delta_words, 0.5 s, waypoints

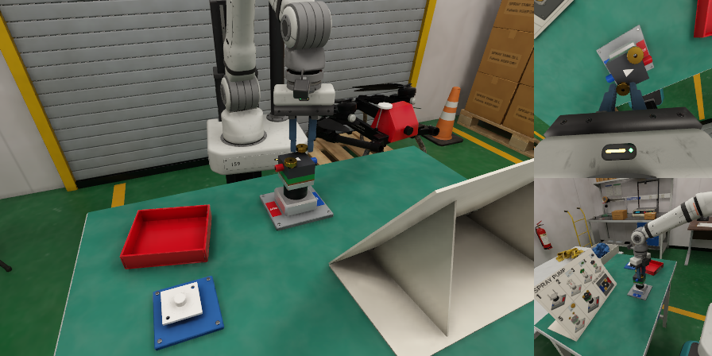R 64 302 574, 1 100 -1, -100 1 6, 24. Camera 445, -1 55 83, 100 3 0

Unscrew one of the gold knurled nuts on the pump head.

R right 1 up 1 away 1 cw 21 open 15
